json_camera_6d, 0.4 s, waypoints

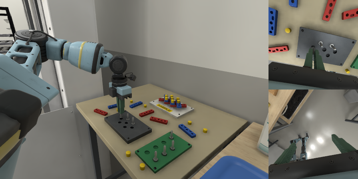R 103 219 -316, 2 93 36, 1 36 -93, 110. L -60 92 671, 1 93 36, 59 28 -76, 6. Base. Camera 388, -2 -93 -36
{"right": {"position": [0.103, 0.219, -0.316], "rotation": [1.000, -0.019, 0.002, 0.008, 0.360, -0.933], "gripper": 0.110}, "left": {"position": [-0.060, 0.092, 0.671], "rotation": [0.810, -0.217, 0.544, 0.586, 0.284, -0.759], "gripper": 0.006}, "base": [0.000, 0.000, 0.000]}

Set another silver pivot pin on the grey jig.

{"right": {"position": [0.103, 0.219, -0.316], "rotation": [1.000, -0.019, 0.002, 0.008, 0.361, -0.933], "gripper": 0.110}, "left": {"position": [-0.060, 0.099, 0.673], "rotation": [0.810, -0.218, 0.544, 0.586, 0.283, -0.759], "gripper": 0.000}, "base": [0.000, 0.000, 0.000]}
